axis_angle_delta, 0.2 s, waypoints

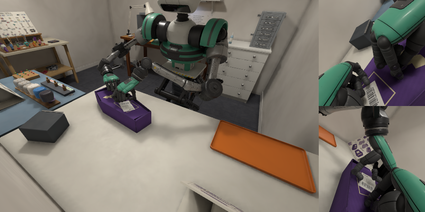R 512 -86 856, 20 52 -83, 31 77 56, 0, tips 8 50 121, 19 44 123, 6 44 70, -10 41 63, -22 40 57. L 534 -24 852, 11 0 -99, -90 42 -10, 26, tips 17 -18 107, 16 -75 108, 6 -44 74, -10 -40 66, -21 -39 60. Base. Camera 917 463 1272, -66 -47 -59, -59 80 3

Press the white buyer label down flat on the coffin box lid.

right position: 0.1 0.0 -0.7; rotation: -0.74 0.67 -0.05 0.4; gripper: 0.0; thumb: 0.7 -0.1 0.1; index: 0.1 -0.5 -0.2; middle: 0.0 0.0 0.0; ring: 0.0 0.0 0.0; little: 0.0 0.0 0.0
left position: 0.3 0.0 -0.1; rotation: 0.18 0.98 0.08 0.1; gripper: 2.6; thumb: 0.0 0.0 0.0; index: 0.0 0.0 0.0; middle: 0.0 0.0 0.0; ring: 0.0 0.0 0.0; little: 0.0 0.0 0.0
base: 0.0 0.0 0.0
